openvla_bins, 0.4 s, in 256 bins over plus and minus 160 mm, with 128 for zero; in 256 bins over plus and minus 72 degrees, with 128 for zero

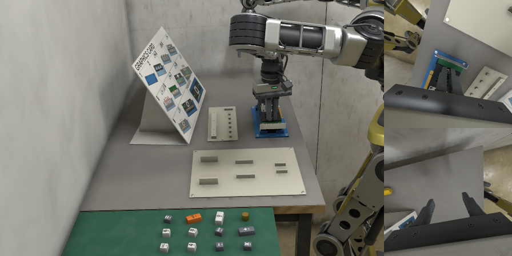R 224 -291 1833, 6 89 46, 100 -4 -7, 67. L 249 -37 1466, 7 88 46, -99 12 -9, 7. Base. Camera 722, -7 -89 -46

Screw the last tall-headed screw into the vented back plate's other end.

128 128 128 128 128 128 154 128 128 128 128 128 128 51 128 128 128
